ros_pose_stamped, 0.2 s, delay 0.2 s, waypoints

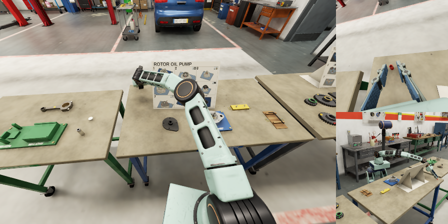R 722 530 43, 62 36 -69, 48 -87 -2, 32. Base. Head 12 48. Camera -3 151 601, 66 14 -74, 21 -98 0
pose: {position: {x: 0.7220, y: 0.5305, z: 0.0431}, orientation: {x: -0.892, y: -0.226, z: -0.376, w: 0.109}}
gripper: {position: 0.0323}
base: {forward: 0.0000, left: 0.0000, turn_left: 0.000}
head: {pan: 0.208, tilt: 0.837}

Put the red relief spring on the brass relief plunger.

pose: {position: {x: 0.7228, y: 0.5317, z: 0.0421}, orientation: {x: -0.893, y: -0.225, z: -0.376, w: 0.106}}
base: {forward: -0.0002, left: -0.0001, turn_left: 0.000}
head: {pan: 0.206, tilt: 0.836}
